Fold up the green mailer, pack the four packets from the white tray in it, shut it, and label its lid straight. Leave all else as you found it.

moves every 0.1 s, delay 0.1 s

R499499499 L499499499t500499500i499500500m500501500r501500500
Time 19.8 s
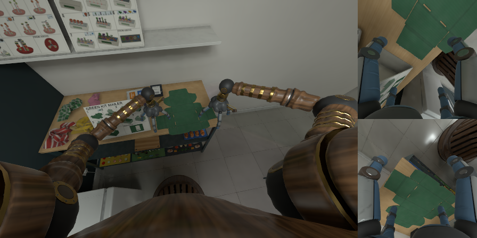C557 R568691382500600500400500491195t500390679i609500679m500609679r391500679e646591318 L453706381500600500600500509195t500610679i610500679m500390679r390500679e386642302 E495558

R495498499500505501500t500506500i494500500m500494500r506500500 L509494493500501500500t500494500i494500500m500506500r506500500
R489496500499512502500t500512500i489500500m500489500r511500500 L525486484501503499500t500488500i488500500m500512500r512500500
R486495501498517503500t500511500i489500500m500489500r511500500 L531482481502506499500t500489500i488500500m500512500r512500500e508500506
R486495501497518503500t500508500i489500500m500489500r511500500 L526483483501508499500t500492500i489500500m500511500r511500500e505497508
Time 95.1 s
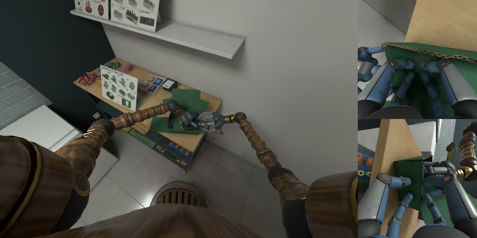C555 R543698380406533506481433572052t500464676i536500677m500536678r470499674e621656274 L530709381557582497438540432028t500523678i524500679m501475679r476500678e402636328 E505555

R484505497r498501503e494501505 L511499496t500510504m513472507
R484506497i499500500m500498499
R484507497500499502500t500498502m500499500r496500504
R484507497t500496502i500499501m499499500r494500505 Lm512472507
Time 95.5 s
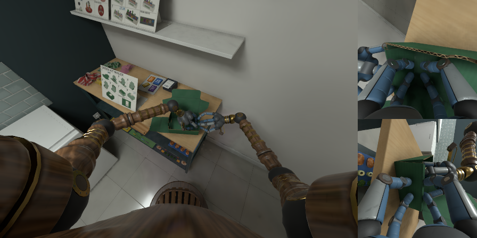C555 R543699381406533506481433572051t500465676i536501677m501536678r471500673e621655274 L530709381557582497438540432029t500523678i525500679m501475679r475500678e402636329 E505555

R484508497500499501500i501498501m498499500r493499505 L511499496i525485507r497501502
R484509497t500495502m498500500r492499505 Lt500510505
R484509496i500497500r491499505
Ri500497500 Lt500511505m511473508
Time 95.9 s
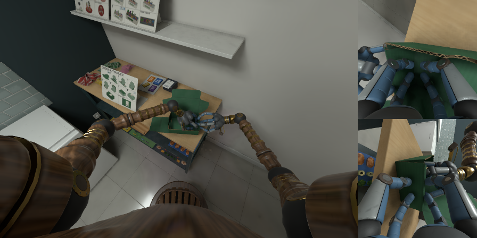C555 R543700381406533507481433572053t500466676i538503678m503538678r473502673e621656274 L530709381557582497438540432029t500523678i525500679m502475679r475500679e402636329 E505555

L512500496i525485506
Ri498496500m497497500r491497506 Lt500511504m510474507
Rt500496502i496496499m496495499r492497505 Lr497500501
Rt500497502i495496499m496494499r493497505
Lm509474507
R486508497 L511501495
R487509497i496496499r492497505
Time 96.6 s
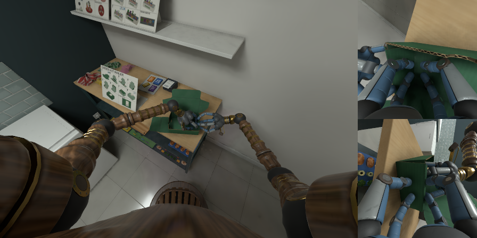C555 R543700381406533507482433572054t500466676i539504678m504539679r473503672e621656274 L530709382557582497438541432030t500524678i525500679m502475679r475501679e403636329 E505555

R489511496499499502500t500496502m496495498 L510501496i524486506m508474507
R491511496i497495500m496496499r490497506 Lm508475507r497500501
R492511497500499501500t500494503 L509502496t500511504
R493511497 L508502496m507475507
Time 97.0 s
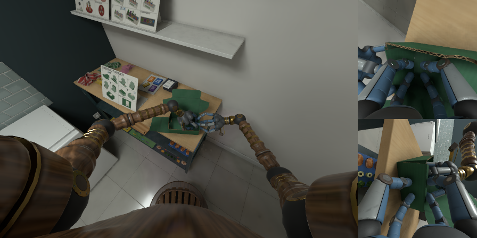C555 R543701381405531506483433572057t500466676i542507679m506542679r473502673e620656275 L531709382558582497439541432030t500524678i525499679m502474679r475500679e403637329 E505555

R494511497 L508502496
R495511497i495491499m493493498r491498505 L507503497m506477506
R496511497r491498505 L505503497i523488506
R496511497m492492498 L503503497i523489505r498501501
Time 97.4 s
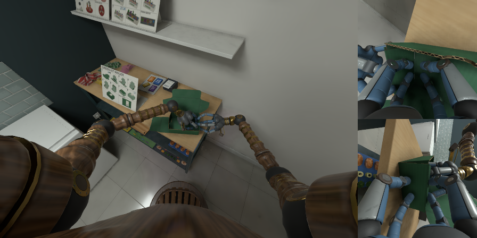C555 R544702381405530506483432572064t500462678i544510679m508546680r472501674e620657275 L531709381558581497439541432031t500523678i526498679m502473680r475499679e403637329 E505555

R496510498i493489499m492490498 L501503498t500512505i522491505m505480505
Ri494494499m495491498r488499504 L500503498t500513505i520492505m504482504r498502501
Ri492492499m493489497r486499504 L499503498m503485504
Rt500499500i491489499m491487497r486500505 L499503498i516494504m502488503r497503501
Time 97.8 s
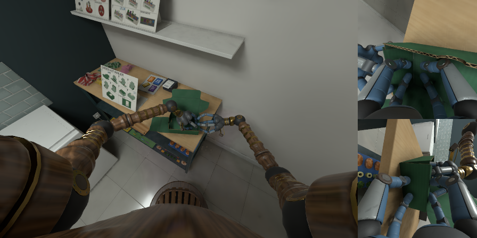C555 R544703381405529506484432572068t500461679i546513679m510548681r469500676e619657275 L529709381558581497439541432036t500523678i530494680m503467682r475499679e401637328 E505555

Ri489487499m489485496r488500504 L500503498t500513506i514495504m501492503
Ri488485499m488483496 Li511496503m500495501
Ri487483498m487482495r491501503 Lt500514506i509497503m500498501r497503502
Ri486482497m486480494r491501503 Li507498503m500501500
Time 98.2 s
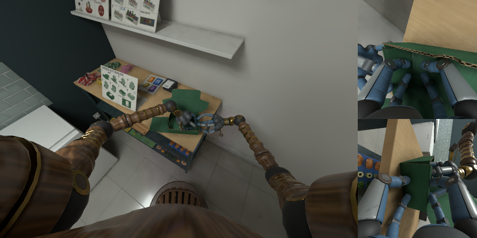C555 R543703381405529506484432572069t500460679i545513679m509548681r460499678e619657276 L528709382559581497439541432040t500523678i532493681m503464683r475500679e400637327 E505555

Ri486481497m485479493r492502503 Li506498502m499503499
R497505498i485480496m485478492 L500504498i505499501m499505498
R497500498499499497500i484479496m484477492r493504503 L499504498i503500501m498508497
R497497498i485478495m483477491 L498504498i502501501m498508497
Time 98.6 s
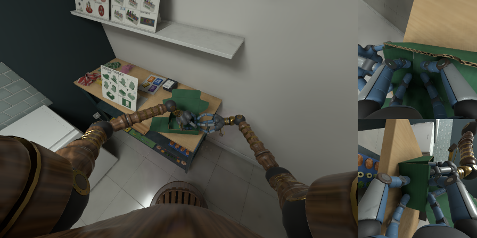C555 R543702381405530506483433572066t500460679i542510679m506545680r457496679e619657275 L528709382559581497439542432037t500524679i532494681m502467682r475500679e400637327 E505555

R498495498500500498500i487477495m482478491r497507502e505496501 L497504498i501502501m499506498
R499494498i489477495m483480491r500507502 L496503498i500503501m499504499
R499492498501499499500t500501500i491477495m485481491r503508501 L495502498i499504500r498501501
R499493498t500501500i493483496m489485493r506509500 L494500499t500513504i498504499
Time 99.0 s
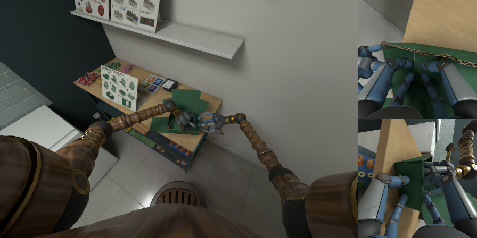C555 R543699380406533506482434573058t500459679i536497678m497537678r451494681e622655274 L527709381559581497439542432030t500524679i531497681m500474679r475501679e399637326 E505555

R498493499i496489497m490490495r509510499 L493499499t500512504i497503499r498501500
R500493499501499500500i499491498m492492495r511511497 L491499499r500500499
R500494498i500494499m493494496r512510497 L489499499t500508503i497500499r501499499
Ri501498500m496497498r512508496 L491500499t500506502r502499499
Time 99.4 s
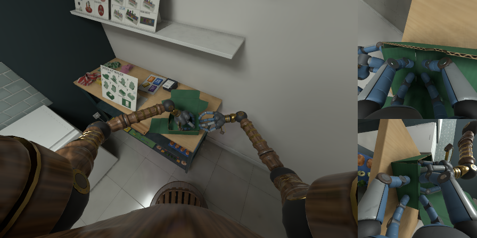C555 R543696380406535505480434572050t500460679i533485676m489530675r454501681e623654273 L524708380559581497439541432035t500530680i527501680m500475679r474501679e397637325 E505555

Ri502502501m505505502r509504497 Lt500504501r501499500
R499500499500500500500i504506501m513511505r505502498 Lt500502501i499500499
Ri505512502m510511505r502502499 Lt500501501
R499499499i505510502m508508503r500501499 Lt500500501i499499500
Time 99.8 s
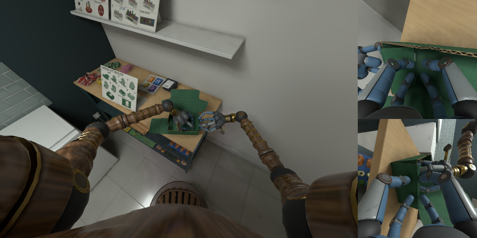C555 R543695380406534506480434572052t500460679i535487677m492531675r464507678e623655273 L523708380559581497439541432035t500530680i525501679m500475679r475500679e396637324 E505555

Ri503509501r499500500 Lt500499500i500499500
Ri502505501r498499501 Lt500498500
Rr497497501 Lt500498499
R499500498r497497501 L499500500t500498499m501499500
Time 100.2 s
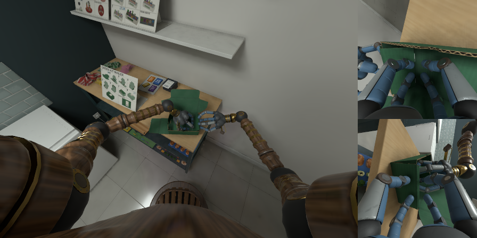C555 R543695380406534506480434572059t500460679i539499679m500539678r464507678e623655273 L523708380558581496439541432033t500528680i524500679m500476679r475500679e396637324 E505555

Rr497493501 Lt500498499
Lt500498499
Lm500499500
hold
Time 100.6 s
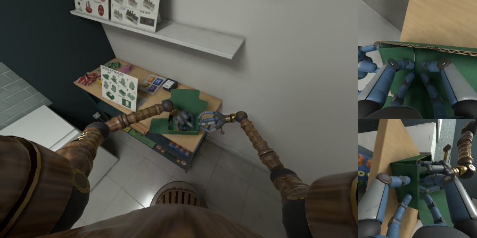C555 R543695379406534506480434572060t500460679i540500679m500539678r461500679e623655273 L523708381558581497439541432030t500526679i524500679m500476678r475500679e396637324 E505555

R499501500500500501500r499500500 L501500499
R498506501500499502500 L504501500500499500500e504498505
R497509502500499502500 L505502501m500498501
R497510502500499502500 L505501501
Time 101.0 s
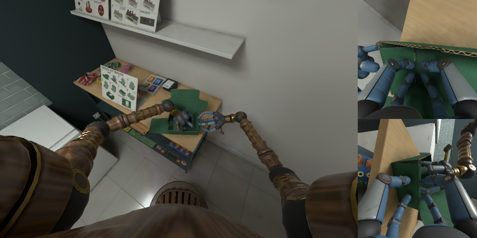C555 R543697380406533505480433572059t500461679i540500679m500539678r461500679e622655274 L524708381558581497439541432030t500525679i524500678m500476678r475500679e397636325 E505555

R497509501 L504501500
R497507500 L504501499i501500501
R496507499501500500500 L503500499
R496508499r498500501 L503500499i502499501m501496502
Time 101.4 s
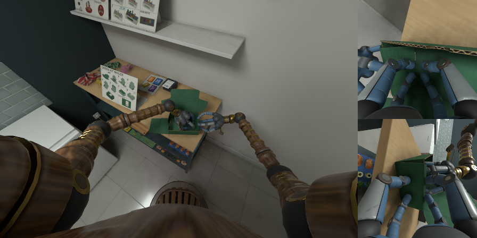C555 R543700381405531504481433572061t500461679i542502679m502541679r461500678e620655276 L525709381558581497439541432028t500524678i523501678m499477678r475500679e398636326 E505555

R496508499i497497499m496498500 L503501499
R496507498t500499501i495496499m495496500r498500502 Li504498502
Ri493494499m494495500 L502500499500499499500m502495503
Ri492493498m493494499r497500502 Lt500501501i505498502
